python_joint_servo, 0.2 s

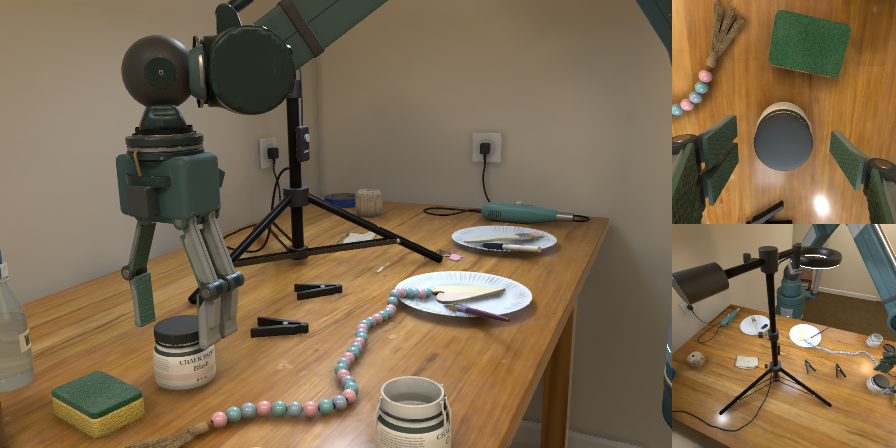R joints -45 43 124 0 90 -44, 701 681 83, 0 0 -100, 100 0 0, 110. Torso joints 73. Camera 168 1242 376, 46 -86 -23, -88 -47 -2
arm.servo_j([-0.794, 0.749, 2.170, 0.000, 1.568, -0.773])
arm.gripper.move(0.110)
torso.move(0.073)

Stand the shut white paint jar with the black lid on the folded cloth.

arm.servo_j([-0.795, 0.774, 2.203, 0.000, 1.569, -0.772])
